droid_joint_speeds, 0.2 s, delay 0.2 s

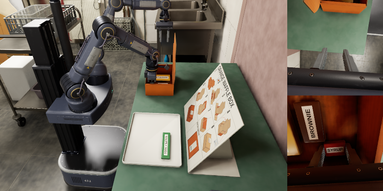R joints -37 44 -10 93 -13 53 37, 449 3 16, 0 0 -100, 2 -100 0, 47. L joints 14 25 2 66 -6 88 -102, 506 341 183, 0 -26 -96, -100 0 0, 36. Torso joints 379. Base. Camera 546 -1113 744, -11 81 -57, 99 11 -4

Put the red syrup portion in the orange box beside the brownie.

[0.00, 0.00, 0.00, 0.00, 0.00, 0.00, 0.00, 0.44, 0.00, 0.00, 0.00, 0.00, 0.00, 0.00, 0.00, 0.67, 0.000, 0.000, 0.000, 0.00]
